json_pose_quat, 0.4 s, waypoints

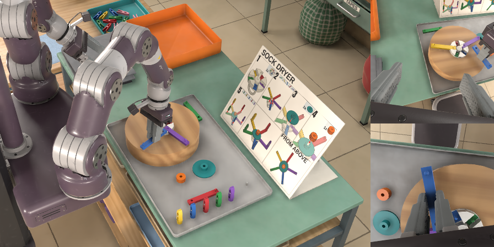R 360 46 967, -17 -7 -98, -28 96 -2, 15. L 297 288 1133, 63 -27 -73, -39 -92 0, 94. Base. Camera -159 -1072 2247, 35 62 -71, 87 -49 1
{"right": {"position": [0.360, 0.046, 0.967], "rotation": [0.089, 0.142, -0.986, 0.025], "gripper": 0.015}, "left": {"position": [0.297, 0.288, 1.133], "rotation": [0.074, 0.912, -0.186, 0.358], "gripper": 0.094}, "base": [0.000, 0.000, 0.000]}

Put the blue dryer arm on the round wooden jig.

{"right": {"position": [0.369, 0.074, 0.958], "rotation": [0.106, 0.295, -0.949, 0.032], "gripper": 0.000}, "left": {"rotation": [0.074, 0.912, -0.187, 0.359]}}
